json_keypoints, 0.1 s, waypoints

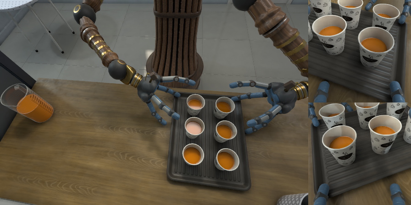R 846 62 94, 28 88 -38, 54 -47 -70, 195, tips 0 -110 179, 109 0 179, 0 110 179, -110 0 179. L 845 326 94, 27 -89 -37, -54 -46 70, 195, tips 0 110 179, 110 0 179, 0 -110 179, -109 0 179. Camera 1185 64 717, -47 -14 -87, -14 99 -8
{"right": {"points": [813.0, -44.1, 138.6, 788.1, 112.3, 168.9, 904.7, 11.7, 18.3], "thumb": [0.0, -109.7, 178.9], "index": [109.4, 0.0, 179.0], "middle": [0.2, 109.5, 178.9], "ring": [-109.7, -0.2, 178.7]}, "left": {"points": [811.6, 432.0, 138.5, 786.2, 275.8, 169.2, 902.9, 375.7, 18.2], "thumb": [0.0, 109.7, 178.9], "index": [109.7, 0.0, 178.8], "middle": [-0.1, -109.7, 178.6], "ring": [-109.5, -0.1, 179.0]}}

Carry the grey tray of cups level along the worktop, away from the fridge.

{"right": {"points": [815.5, -48.8, 153.5, 790.7, 107.6, 183.9, 906.5, 7.1, 32.7], "thumb": [0.0, -109.6, 178.9], "middle": [0.5, 109.1, 179.6], "ring": [-110.0, 0.7, 178.5]}, "left": {"points": [814.2, 436.1, 152.4, 788.8, 279.8, 183.1, 905.6, 379.6, 32.1], "middle": [0.4, -109.6, 178.5], "ring": [-110.3, -0.1, 178.9]}}
